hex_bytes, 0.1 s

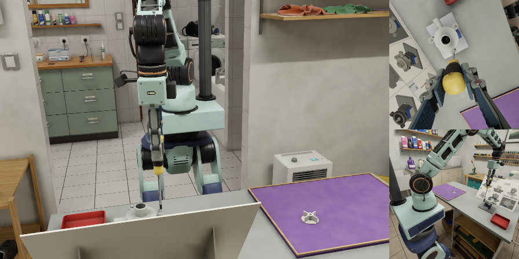R -97 357 862, 1 100 0, 1 0 100, 30. Base. Camera 636, -1 34 94, 100 2 0

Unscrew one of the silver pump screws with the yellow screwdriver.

7FB8037FF81381FA96FFF800800800
